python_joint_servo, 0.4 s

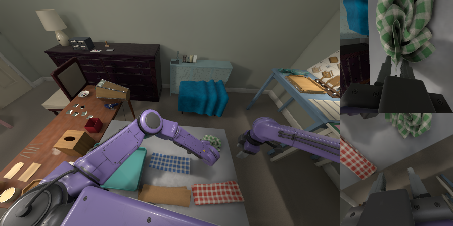R joints 128 57 36 116 -60 -74 -12, 446 -281 162, 0 0 -100, 98 -17 0, 52. L joints 86 -14 52 77 -107 -78 51, 502 -103 35, 64 6 -77, -77 -7 -64, 24. Torso joints 777. Base. Camera 126 18 731, 64 15 -75, 23 -97 0
right.servo_j([2.229, 0.999, 0.623, 2.028, -1.046, -1.298, -0.208])
right.gripper.move(0.052)
left.servo_j([1.500, -0.243, 0.907, 1.346, -1.874, -1.357, 0.894])
left.gripper.move(0.024)
torso.move(0.777)
base.move(0.000, 0.000, 0.000)

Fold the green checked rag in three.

left.servo_j([1.493, -0.246, 0.902, 1.331, -1.879, -1.347, 0.886])
left.gripper.move(0.014)
